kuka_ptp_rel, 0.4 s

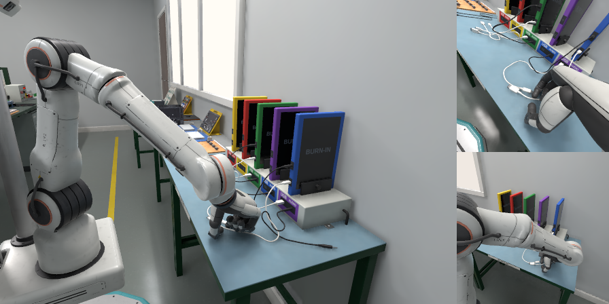R joints 45 6 121 30 68 -106, 461 -178 -3, -8 24 -97, 95 32 0, 5, tips 24 48 154, 26 86 156, 9 61 106, -14 57 94, -30 55 85. Torso joints 272. Base. Camera 150 -748 452, 47 83 -30, 88 -48 2

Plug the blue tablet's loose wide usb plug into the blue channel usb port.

PTP_REL {A1 1.66, A2 -2.69, A3 3.20, A4 -0.49, A5 0.78, A6 -1.74}
GRIP(7.1)
SET_index({index_x -0.9, index_y 0.9, index_z -0.1})
